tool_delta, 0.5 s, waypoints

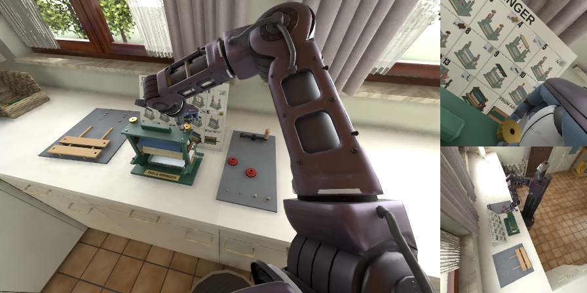R -118 352 435, 0 100 0, 34 0 94, 13, tips 11 21 104, 12 56 105, 6 37 54, -8 34 49, -18 33 44. Base. Head -28 46. Camera 561, 0 72 69, 100 0 0

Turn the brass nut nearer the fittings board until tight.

R499500500500500411506t502496500i500504500m500500505r500500503l500500502 B500500500
